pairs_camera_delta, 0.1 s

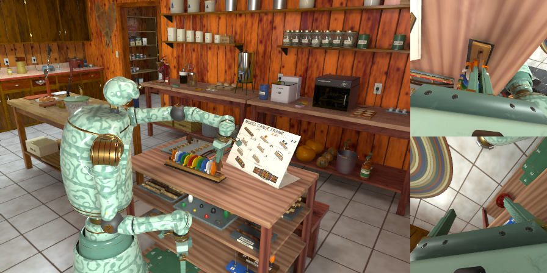R -101 541 1311, -1 94 34, -15 -33 93, 110. L 70 122 1583, -18 88 44, -60 26 -76, 5. Base. Camera 1569, 0 -94 -34

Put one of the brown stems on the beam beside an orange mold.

R: position x=+0 y=+0 z=+0 | L: position x=+0 y=+4 z=+2 grip=-5 | base forward=+0 left=+0 turn_left=+0.0
